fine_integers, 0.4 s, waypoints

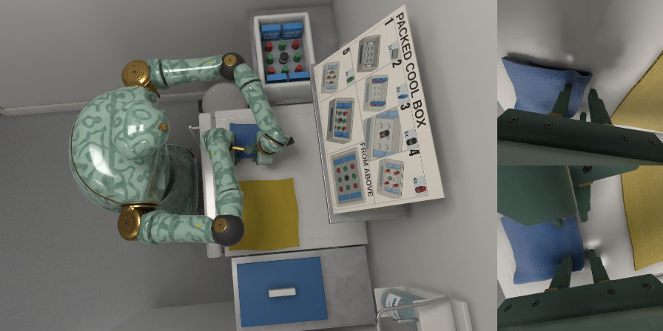R 441 -3 28, 27 0 -96, -2 -100 0, 30. L 512 -4 28, -26 1 -97, -3 -100 -1, 30. Base. Camera 470 -306 1277, 1 21 -98, 100 -5 0
44090,-346,2847,31100,-315,4323,3001,51189,-438,2821,-31045,470,4135,3033,0,0,0

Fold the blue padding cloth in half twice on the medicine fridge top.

44186,-63,3589,31116,-307,4342,3011,51216,-172,3540,-31028,476,4149,3046,-1,3,0
